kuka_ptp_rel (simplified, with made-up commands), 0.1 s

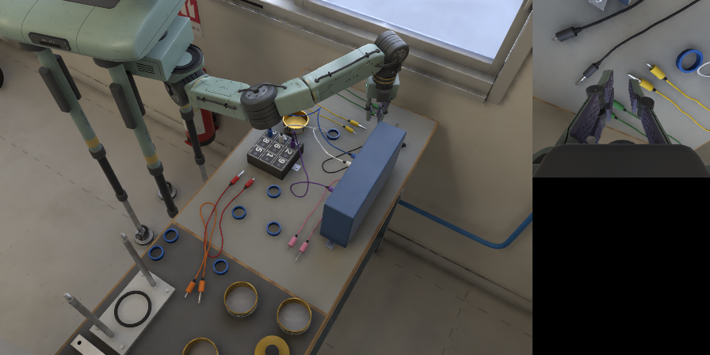R joints 31 111 -85 71 109 -101 117, 811 68 977, 0 0 -100, -96 -26 0, 21. Torso joints 590. Base. Camera 808 -895 1963, -20 54 -82, 95 31 -3

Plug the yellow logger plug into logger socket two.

PTP_REL {A1 1.14, A2 -0.46, A3 1.37, A4 2.13, A5 -0.49, A6 -0.33, A7 -4.96}
SET_torso({t1 -1.0})
